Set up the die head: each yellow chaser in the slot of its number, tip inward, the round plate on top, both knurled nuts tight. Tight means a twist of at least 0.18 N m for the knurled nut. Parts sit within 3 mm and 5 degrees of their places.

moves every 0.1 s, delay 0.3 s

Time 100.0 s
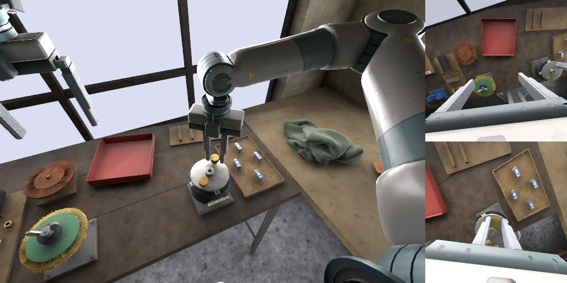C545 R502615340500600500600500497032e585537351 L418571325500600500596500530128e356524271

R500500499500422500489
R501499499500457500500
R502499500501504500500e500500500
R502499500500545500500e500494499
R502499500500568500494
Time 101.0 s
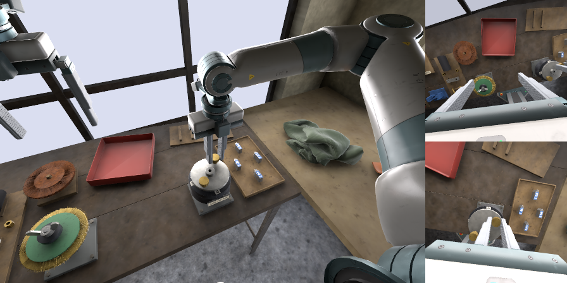C545 R502615340500600500594500533026e586538351 L418571325500600500595500530128e356524271

R502499500500582499500
R503499500500583499500
R503499500500583499500
R503499500500583499500e498491499
R503499500500583499500
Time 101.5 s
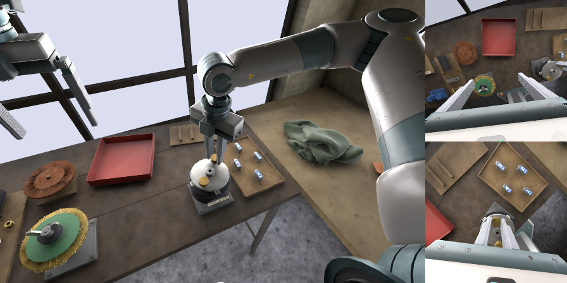C545 R502615340500600500567500426026e585535351 L418571325500600500595500530128e356525271

R503499500500583499500
R503499500500583499500e498491499
R503499500500582499500
R503499499500582499500
R503499499500582500500e498490498
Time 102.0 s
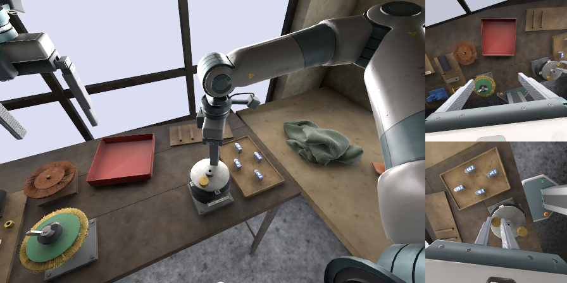C545 R502615340500600500477500403026e585533351 L418571325500600500596500530128e356525271

R503499499500583500500
R503499499500583500500
R503499499499583500500e498491498
R502499499499582500500
R502499499499582500500
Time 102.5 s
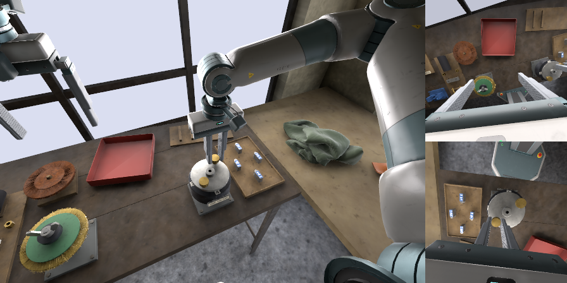C545 R502616340500600500401500484026e584529350 L418571325500600500596500530128e356525271

R502499499500582499500e496491499
R502499499500568499500
R502499499500545499500
hold
hold
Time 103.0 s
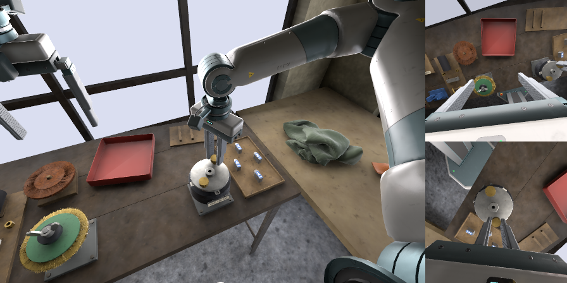C545 R502616340499600500436500577026e584526349 L418571325500600500596500530128e356525271

hold
hold
R502499499500498499510
R502499499500478499506e499502501
R502499499500454500500
